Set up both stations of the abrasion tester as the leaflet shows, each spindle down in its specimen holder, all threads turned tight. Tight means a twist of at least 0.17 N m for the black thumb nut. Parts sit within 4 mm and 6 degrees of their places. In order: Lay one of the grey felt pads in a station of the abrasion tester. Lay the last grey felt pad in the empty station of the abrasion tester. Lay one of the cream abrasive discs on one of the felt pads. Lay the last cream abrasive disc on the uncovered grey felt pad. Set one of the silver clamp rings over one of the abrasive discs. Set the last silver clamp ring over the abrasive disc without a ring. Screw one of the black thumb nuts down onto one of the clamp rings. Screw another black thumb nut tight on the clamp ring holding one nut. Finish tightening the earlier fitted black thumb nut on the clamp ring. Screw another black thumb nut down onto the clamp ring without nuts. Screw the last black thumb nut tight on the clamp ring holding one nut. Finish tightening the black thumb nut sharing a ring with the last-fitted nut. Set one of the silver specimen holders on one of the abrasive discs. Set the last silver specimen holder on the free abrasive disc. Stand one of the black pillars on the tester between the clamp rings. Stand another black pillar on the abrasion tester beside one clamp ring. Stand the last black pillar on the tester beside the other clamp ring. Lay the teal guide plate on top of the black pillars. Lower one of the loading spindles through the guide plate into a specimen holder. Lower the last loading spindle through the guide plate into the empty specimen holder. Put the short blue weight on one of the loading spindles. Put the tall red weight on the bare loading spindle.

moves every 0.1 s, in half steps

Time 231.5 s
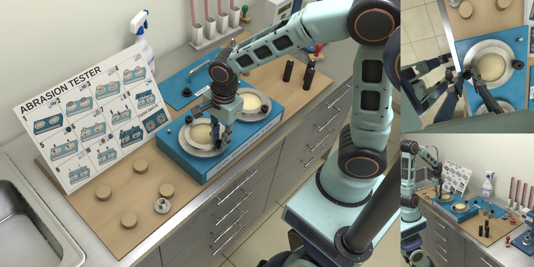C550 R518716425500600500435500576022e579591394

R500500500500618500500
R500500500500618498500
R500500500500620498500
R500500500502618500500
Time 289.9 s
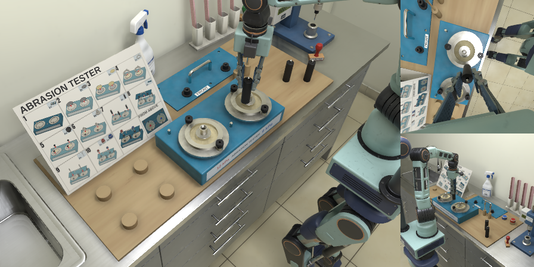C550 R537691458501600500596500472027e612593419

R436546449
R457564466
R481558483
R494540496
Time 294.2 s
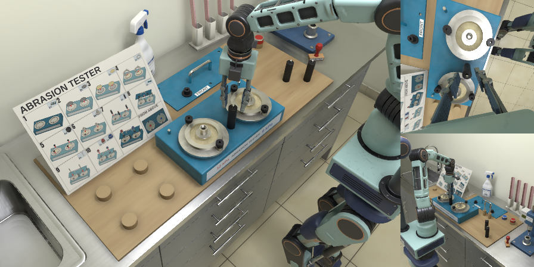C550 R530702453500600500596500472044e601598415

R562468559
R573496569
R577510573
R577512573500500500500
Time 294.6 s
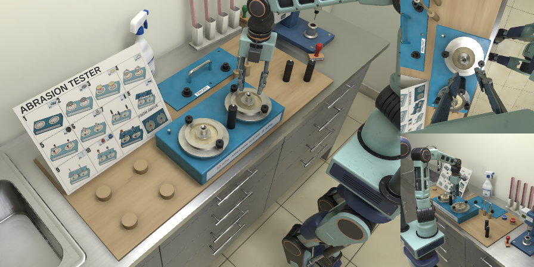C550 R545699467500600500596500472044e611594421

R579510573
R579510575
R577510573
R579510573e505498516
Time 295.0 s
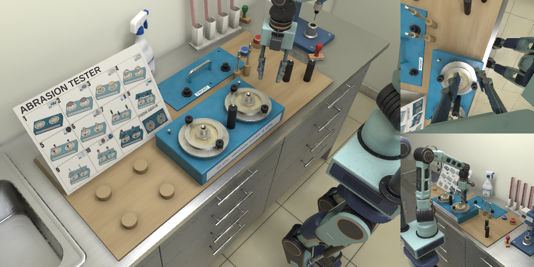C550 R562701484499600500596501472044e617592427

R577510573
R577510573
R579510575
R579510575
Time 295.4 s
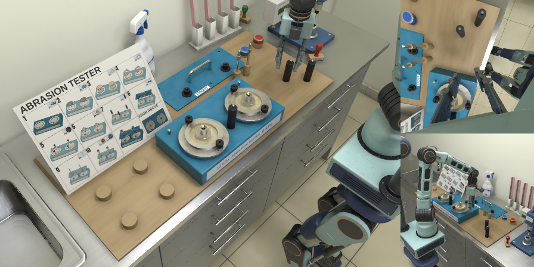C550 R580703500499600500596500472044e616592431

R577512573
R575512573
R577510573
R577510575500500500500
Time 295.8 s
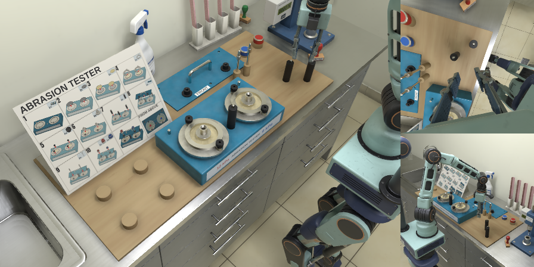C550 R597706516500600500596500472044e611595440

R571516569e472524553
R562520559e474524549
R537526534e483516535
R513528513
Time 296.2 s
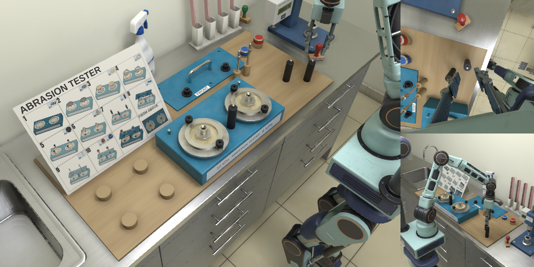C550 R609710528499600499596500472044e606599451

R502520500
hold
R498500500
hold
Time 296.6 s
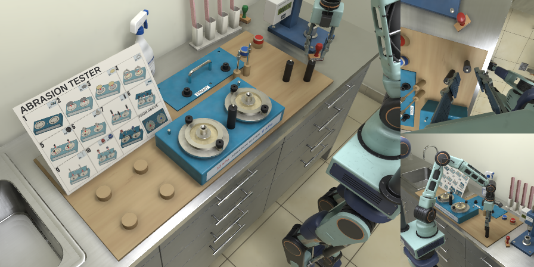C550 R610713528500600500596500472044e605600452

hold
hold
hold
R500516500
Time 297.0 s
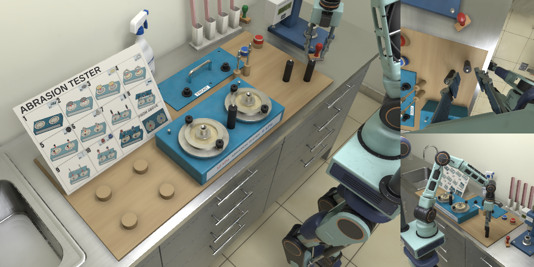C550 R609713528500600500596500472044e605600452

R500536500
R502552500
R500554502
R502544500
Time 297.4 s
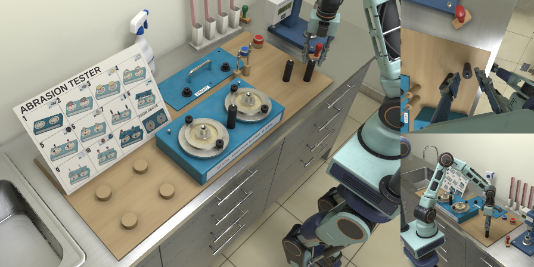C550 R609724528500600500596500472044e602603456

R500532498
R500522500
R498516500
R500508500
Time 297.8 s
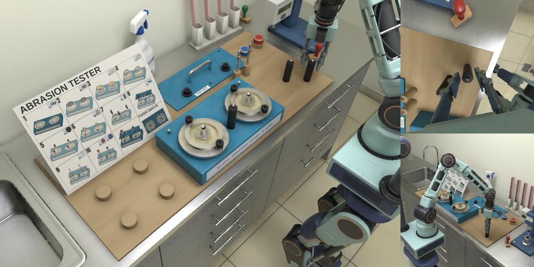C550 R609728528500600500596500472044e600605459

hold
hold
hold
R500500500500500500460
R500500500500500500460
